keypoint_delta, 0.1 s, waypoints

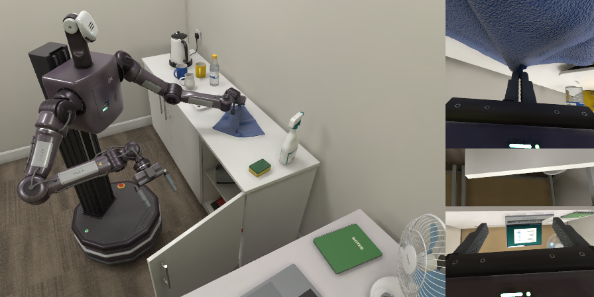R -214 926 819, 56 57 -60, 73 0 68, 110. L 125 1031 1688, 22 67 71, -96 0 30, 3. Camera 1802, 2 64 77, 100 -2 0

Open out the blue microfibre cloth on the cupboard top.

R500499499501501501499503503 L500500500470500510529500491
